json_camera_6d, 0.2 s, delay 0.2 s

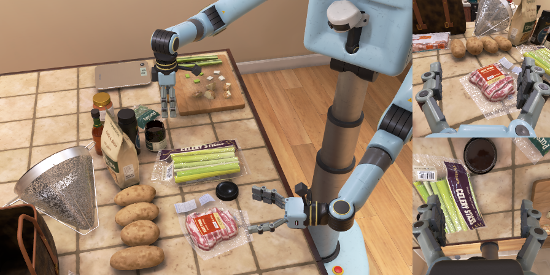R -119 -104 1609, 1 76 65, -5 -65 76, 104. L 115 191 1308, -98 -2 20, 16 -65 74, 104. Camera 2062, -1 -76 -66
{"right": {"position": [-0.119, -0.104, 1.609], "rotation": [-0.999, 0.041, -0.035, -0.053, -0.647, 0.761], "gripper": 0.104}, "left": {"position": [0.115, 0.191, 1.308], "rotation": [-0.116, -0.761, -0.638, 0.161, -0.648, 0.744], "gripper": 0.104}}

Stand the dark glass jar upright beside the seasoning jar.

{"done": true}
